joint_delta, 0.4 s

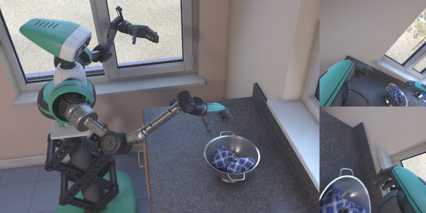R joints 70 57 -21 70 71 -82 -46, 601 -483 244, 30 -21 -93, 79 60 12, 70, tips 15 4 124, 21 90 126, 4 90 126, -12 90 122, -27 91 109. L joints 50 51 -8 134 77 -62 94, 419 78 388, 8 -96 -26, -100 -7 -3, 96, tips 15 12 123, 21 -106 124, 4 -106 125, -13 -107 122, -28 -104 102. Torso joints 272. Camera 241 -1425 1114, 12 79 -60, 98 -20 -7

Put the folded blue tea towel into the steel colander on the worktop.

R493510507522507489515499t500499499i500500500m500500500r500500500l500501500 L500500500500500500500500
